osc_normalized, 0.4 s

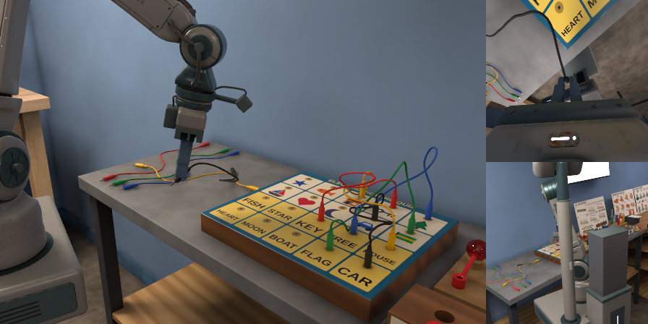R 368 -88 948, -19 10 -98, -42 -91 -1, 9. Base. Camera 96 -759 1222, 48 81 -34, 86 -51 0

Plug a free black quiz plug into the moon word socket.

[0.062, -0.364, 0.124, -0.173, -0.292, -0.310, 1.00, 0.000, 0.000, 0.000]
